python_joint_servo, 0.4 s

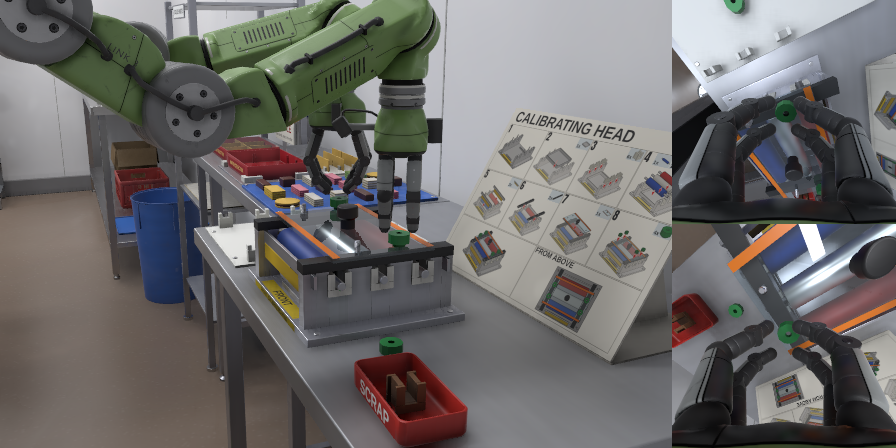R joints -9 0 42 71 119 149 67, 514 -130 139, 0 0 -100, 49 87 1, 19, tips 19 -18 147, 18 17 146, -18 18 147, -18 -17 147. L joints -12 -7 66 46 131 133 -61, 519 102 140, 0 0 -100, 91 -42 0, 19, tips 18 18 147, 18 -17 146, -18 -17 146, -18 17 147. Torso joints 848. Base. Camera 98 -925 381, 36 89 -27, 93 -38 0
right.servo_j([-0.154, 0.006, 0.730, 1.244, 2.082, 2.598, 1.176])
right.gripper.move(0.019)
right.move_thumb(0.019, -0.018, 0.147)
right.move_index(0.018, 0.017, 0.146)
right.move_middle(-0.018, 0.018, 0.147)
right.move_ring(-0.018, -0.017, 0.147)
left.servo_j([-0.215, -0.121, 1.151, 0.803, 2.293, 2.314, -1.070])
left.gripper.move(0.019)
left.move_thumb(0.018, 0.018, 0.147)
left.move_index(0.018, -0.017, 0.146)
left.move_middle(-0.018, -0.017, 0.146)
left.move_ring(-0.018, 0.017, 0.147)
torso.move(0.848)
base.move(0.000, 0.000, 0.000)

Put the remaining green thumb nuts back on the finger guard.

right.servo_j([0.003, -0.292, 1.089, 1.156, 2.118, 2.553, 0.274])
right.gripper.move(0.023)
right.move_thumb(0.019, -0.019, 0.147)
right.move_index(0.018, 0.020, 0.146)
right.move_middle(-0.018, 0.020, 0.147)
right.move_ring(-0.018, -0.019, 0.147)
left.servo_j([-0.031, -0.164, 1.085, 0.971, 2.210, 2.429, -0.445])
left.gripper.move(0.022)
left.move_thumb(0.018, 0.019, 0.147)
left.move_index(0.018, -0.019, 0.146)
left.move_middle(-0.018, -0.019, 0.146)
left.move_ring(-0.018, 0.019, 0.147)
